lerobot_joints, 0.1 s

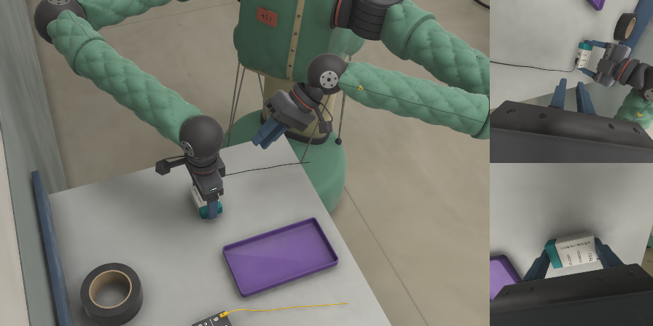R joints 102 21 -95 94 -80 89 -66, 771 71 877, 0 0 -100, -66 -75 0, 79. L joints 94 62 -77 136 77 -63 128, 635 145 972, 53 -47 -71, 53 -47 71, 20. Torso joints 445. Camera 1436 447 1930, -59 -25 -77, -41 91 2
{"right_j1.pos": 101.6, "right_j2.pos": 20.6, "right_j3.pos": -94.5, "right_j4.pos": 94.1, "right_j5.pos": -79.7, "right_j6.pos": 88.7, "right_j7.pos": -65.9, "right_grip.pos": 72, "left_j1.pos": 94.5, "left_j2.pos": 62.0, "left_j3.pos": -76.6, "left_j4.pos": 135.7, "left_j5.pos": 77.3, "left_j6.pos": -63.2, "left_j7.pos": 127.8, "left_grip.pos": 18, "t1.pos": 445.1}

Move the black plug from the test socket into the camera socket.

{"right_j1.pos": 101.5, "right_j2.pos": 20.5, "right_j3.pos": -94.6, "right_j4.pos": 94.0, "right_j5.pos": -79.7, "right_j6.pos": 88.6, "right_j7.pos": -65.9, "right_grip.pos": 89, "left_j1.pos": 94.5, "left_j2.pos": 62.0, "left_j3.pos": -76.6, "left_j4.pos": 135.7, "left_j5.pos": 77.3, "left_j6.pos": -63.3, "left_j7.pos": 127.8, "left_grip.pos": 18, "t1.pos": 445.0}
